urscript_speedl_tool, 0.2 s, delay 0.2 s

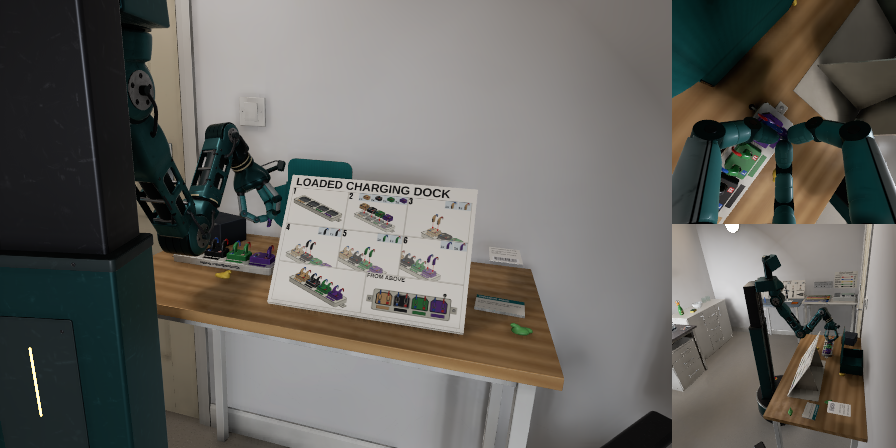R -163 316 1146, 43 89 -15, -10 -12 -99, 8, tips 0 -14 136, 11 7 137, -8 5 135. Base. Camera 446, 1 27 96, 100 -3 0

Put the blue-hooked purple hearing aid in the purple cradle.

speedl(in_tool([-0.076, -0.016, 0.057, -0.25, 0.08, -0.13]), a=5)
rq_move(255)
set_thumb([0.000, 0.000, 0.000])
set_index([0.000, 0.000, 0.000])
set_middle([0.000, 0.000, 0.000])
set_base([0.000, 0.000, 0.00])
